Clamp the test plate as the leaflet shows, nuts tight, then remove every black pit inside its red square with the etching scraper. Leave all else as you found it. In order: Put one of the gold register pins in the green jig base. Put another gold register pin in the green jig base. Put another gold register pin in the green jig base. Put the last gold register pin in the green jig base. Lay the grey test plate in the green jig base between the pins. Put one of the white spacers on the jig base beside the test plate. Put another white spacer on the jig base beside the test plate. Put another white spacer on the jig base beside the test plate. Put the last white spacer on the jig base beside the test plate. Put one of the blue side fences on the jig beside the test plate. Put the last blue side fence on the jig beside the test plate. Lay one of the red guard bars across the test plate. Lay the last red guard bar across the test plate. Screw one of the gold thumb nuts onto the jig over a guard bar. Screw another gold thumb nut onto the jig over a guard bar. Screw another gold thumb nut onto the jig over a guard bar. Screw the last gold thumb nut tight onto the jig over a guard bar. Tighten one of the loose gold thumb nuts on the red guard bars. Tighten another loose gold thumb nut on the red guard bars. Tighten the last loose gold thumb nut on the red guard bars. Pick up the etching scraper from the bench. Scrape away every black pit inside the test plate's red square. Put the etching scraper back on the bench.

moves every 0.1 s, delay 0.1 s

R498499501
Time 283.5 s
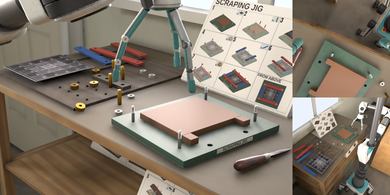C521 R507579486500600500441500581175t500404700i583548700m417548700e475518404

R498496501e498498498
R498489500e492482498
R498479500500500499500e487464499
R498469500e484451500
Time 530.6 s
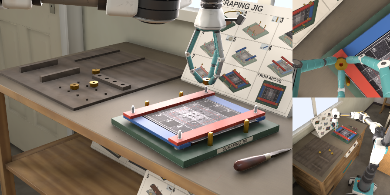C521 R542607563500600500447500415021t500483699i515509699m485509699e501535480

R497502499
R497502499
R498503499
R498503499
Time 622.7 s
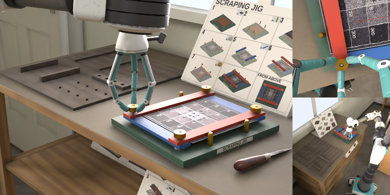C521 R491613525500600500493500400021t500484698i515509699m485508698e494530434

hold
R499500500500523500500
R499499500500547500500
R499499500500567500500
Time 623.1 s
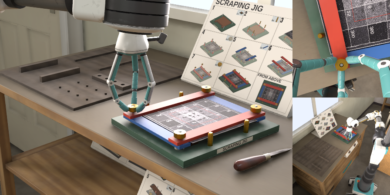C521 R491613525500600500475500403021t500484698i515508699m485509698e494530434

R499499500500575500500
R498499500500577500500
R498499500500577500500
R498499500500576500500
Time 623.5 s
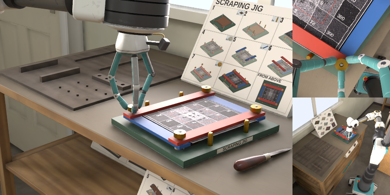C521 R491613525500600500411500454021t500483698i515508699m486509698e494530434

R499499500500576500500
R498499500500576500500
R498499500500577500500
R498499500500577500500
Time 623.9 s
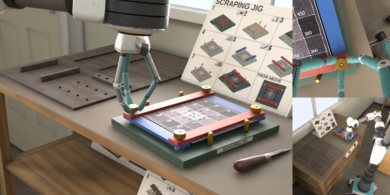C521 R491613525500600500407500536021t500483698i515508699m486508698e494530434

R498499499500577500500t501515495i476489490m520490492e500497498
R498499499500577500500
R498499500500577500500
R498499500500577500500
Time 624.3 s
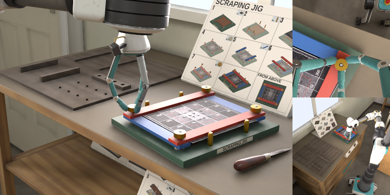C521 R491613525500600500466500594021t500483698i515508699m485509698e494530434

R498498500500576500500
R498498500500576500500
R498498500500576500500
R498498500500577500500
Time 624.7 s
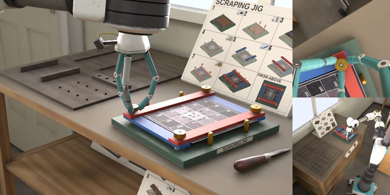C521 R491613525500600500548500588021t500483698i515508699m485509698e494530434

R498498500500577500500
R498498500500577500500
R498498500500577499500
R498498500500577499500
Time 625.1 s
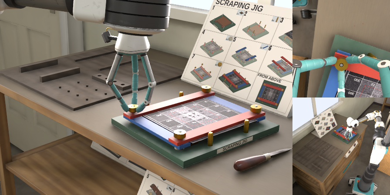C521 R491613525500600500598500522021t500483698i515509699m485509698e494530434

R499498500500577499500
R499498500500577500500
R499498500500573500500
R499498500500553500500
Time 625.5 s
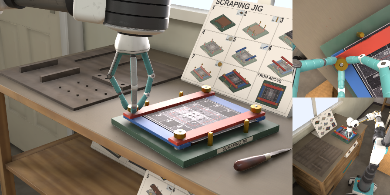C521 R491613525500600500581500441021t500483698i515509699m485509698e494531434

hold
hold
hold
hold
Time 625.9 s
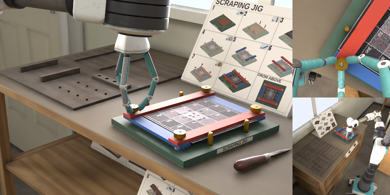C521 R491613525500600500563500423021t500483698i515509699m485509698e494531434

hold
R499498500500501500500t500507498i488493496m510494497
R499498500500497500500t500501500i500500501m500500501
R499498500500477500500t500499500i501501500m499500500
R498498500500453500500t500499500i501501500m499501500
R498499500500434500500t500498499i502501499m499501499
R498499499500426500500m499501499
